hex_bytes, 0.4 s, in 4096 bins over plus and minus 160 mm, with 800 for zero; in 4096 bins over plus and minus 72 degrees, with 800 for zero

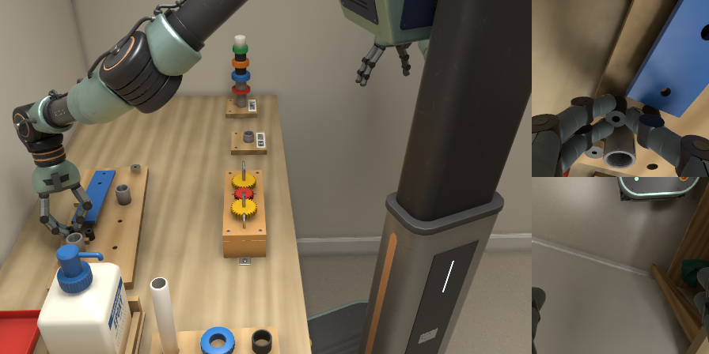R 335 563 1254, 0 100 0, -92 0 -40, 126, tips 0 -75 146, 12 74 147, -12 74 147. L -405 695 767, 12 97 -23, 89 0 45, 7, tips 0 11 145, 12 -12 146, -12 -13 146. Base. Camera 751, 1 59 81, 100 -1 0

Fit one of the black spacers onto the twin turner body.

8008008008008008000008008008008008008008008008007289096C48148087FDFFF80082A8178007DA80D8007E980A800800800
